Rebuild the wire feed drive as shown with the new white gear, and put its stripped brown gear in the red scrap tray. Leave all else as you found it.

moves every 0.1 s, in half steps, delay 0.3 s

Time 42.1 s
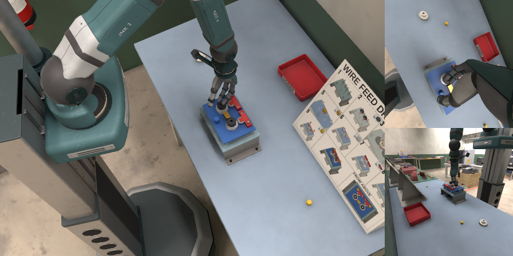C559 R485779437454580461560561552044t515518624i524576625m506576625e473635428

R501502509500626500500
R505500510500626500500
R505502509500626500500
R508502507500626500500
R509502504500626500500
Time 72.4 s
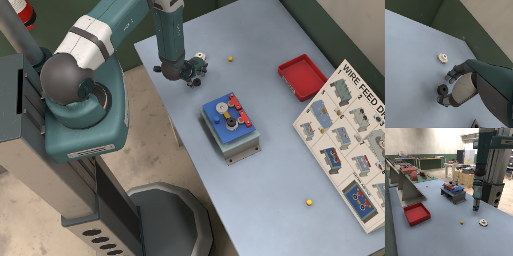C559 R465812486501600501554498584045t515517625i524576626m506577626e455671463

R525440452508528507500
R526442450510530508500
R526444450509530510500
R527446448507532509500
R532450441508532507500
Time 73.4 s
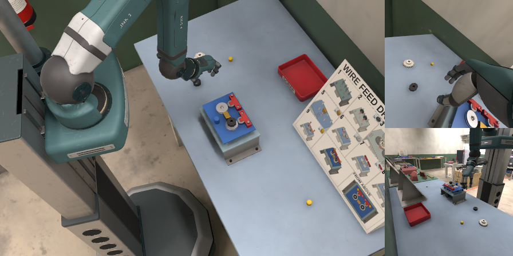C559 R477782463493598517587498549045t515517625i524576626m506577626e467644443

R544500410506538502500
R544500410506538502500
R543500412506538502500
R543502414506538502500
R536512426506532500500
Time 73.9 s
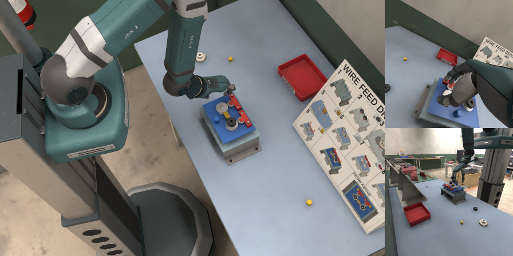C559 R486781444496597525598499521045t515517625i524576626m506577626e477645431

R527526442504524500500
R516536465500514500500
R507538483
R502526494
hold
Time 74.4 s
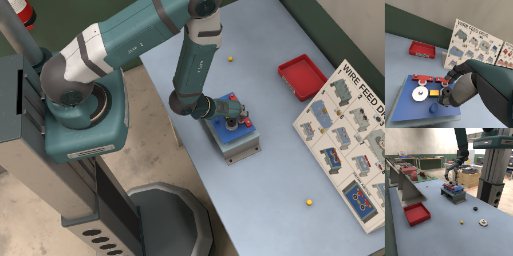C559 R495784424503595530600500490045t515517625i524576626m506577626e487650414

R500500500500500500500
R498500499
Rt500506500i500494500m500494500
hold
Rt500505500i500494500m500494500
Rt500505500i500494500m500494500
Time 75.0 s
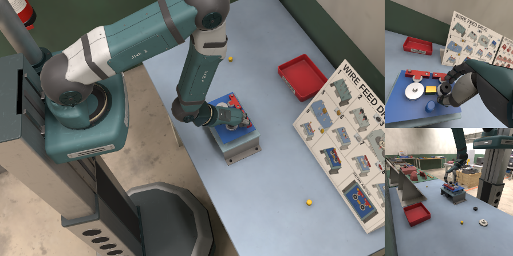C559 R496788423503595530599500489044t515517625i524576626m506577626e488654413

Rt500505500i500494500m500494500
Rt500505500i500494500m500494500
Rt500505500i500499500m500498500
Rt500507498i499496499m500496498
Rt502521493i498489496m500489495
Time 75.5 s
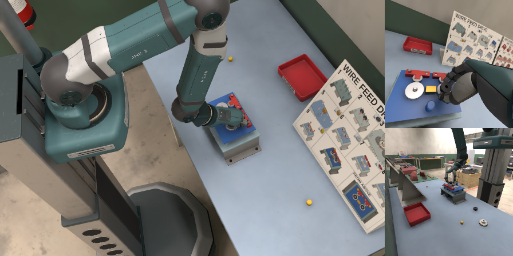C559 R496788423503595530599500489027t515525625i524567626m506567626e488654413

Rt503532487i497483494m499483492
Rt503534485i497481493m499482492
Rt503534485m499482492
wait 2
R500498500498496499500
R500498500494490500500
R501498503485482500500
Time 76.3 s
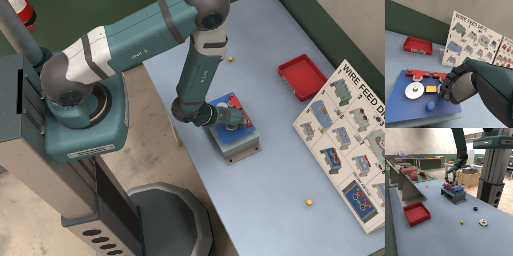C559 R496788423503595530599500489021t516529624i523565625m506565625e488654413

R501496503480474501500
R500496504477470499500
R500498504477468498500t500533486
R500498504477466498500
R498498506478466496500
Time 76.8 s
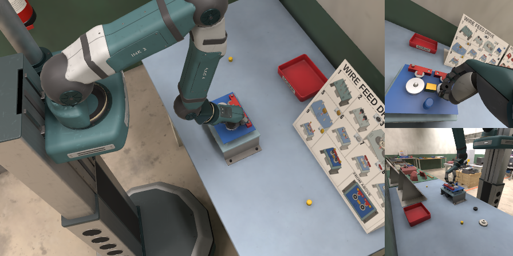C559 R496788423500598520600500503021t518529624i524565625m506564625e487652414

R497498507479466494500t497533485i498481493m500485493
R497498507479464494500
R497498507478464491500
R494498509478464489500t494533486
R494498509478466489500
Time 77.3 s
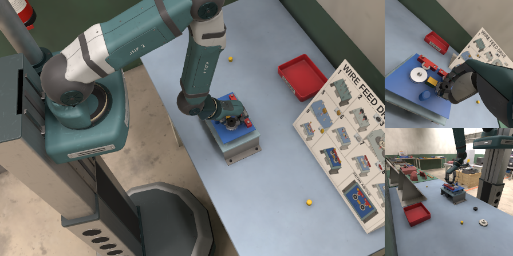C559 R496788423501600498594500534020t521529624i524565625m506563625e485649416

R495500507479466488500
R493500506480466486500t494532486m499484492
R494500504482468486500
R497500501487476489500t500533486i497484495m499482491
R500498500490486492500
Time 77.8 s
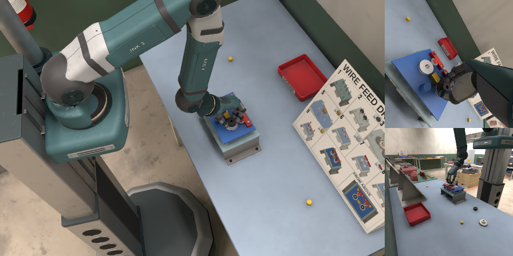C559 R495788424512598483581500558020t516529624i525564625m507565626e485649418

R501498498495492496500
Rt504534486i496486495
hold
Rt506534486
hold
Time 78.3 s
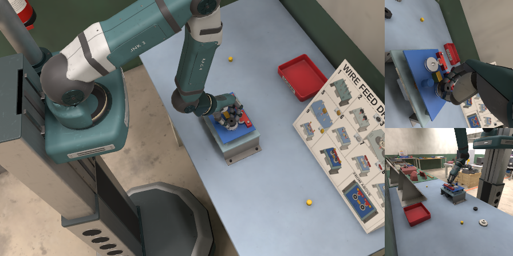C559 R495788424522595477572500570020t511528624i525562624m506565626e484652421

hold
Rt503518495i498493498m499490496
Rt499500500i500499500m500499500
Rt500498500i500502500m500502500
Rt500497499i500504500m500504499
Rt501492499i500511500m500510499
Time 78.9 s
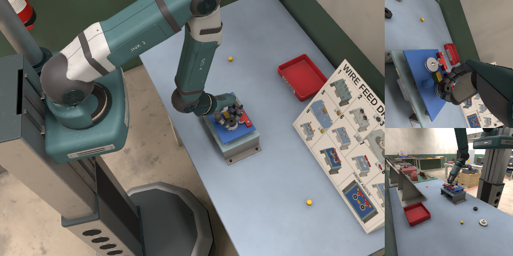C559 R495788424523595477572500570022t511526624i524562625m506565626e484651421

Rt503490499i500515500m500511499
Rt503493501i499511501m500507500
Rt502498501i499504501m500502500
hold
Rt501501500i500498500
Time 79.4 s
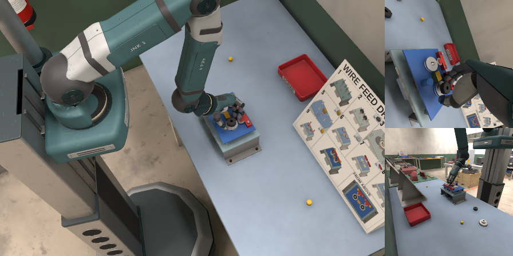C559 R495788424523595477572500570043t513517623i525575625m506576625e484651421

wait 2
R500490500
R500480500
R500474500
R500476500503506503500
R497484501521534519500
